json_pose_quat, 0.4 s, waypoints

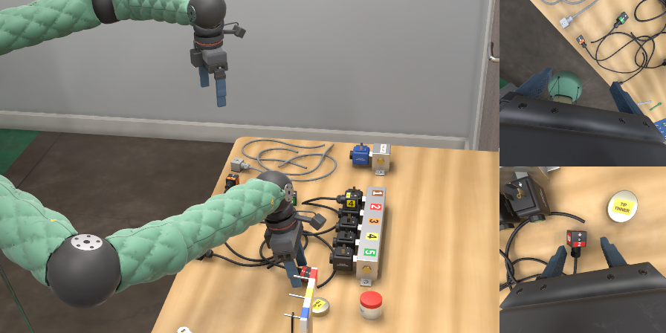R 777 -530 35, 21 -14 -97, -55 -83 0, 64. L 745 -113 294, 0 0 -100, 0 -100 0, 110. Camera 204 -1808 1148, 30 80 -52, 93 -37 -4
{"right": {"position": [0.777, -0.530, 0.035], "rotation": [0.039, 0.950, -0.285, 0.121], "gripper": 0.064}, "left": {"position": [0.745, -0.113, 0.294], "rotation": [0.001, -1.000, 0.000, 0.001], "gripper": 0.110}}

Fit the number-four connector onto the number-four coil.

{"right": {"position": [0.793, -0.519, 0.085], "rotation": [0.042, 0.950, -0.285, 0.124], "gripper": 0.061}, "left": {"position": [0.745, -0.113, 0.295], "rotation": [0.001, -1.000, -0.001, 0.001]}}
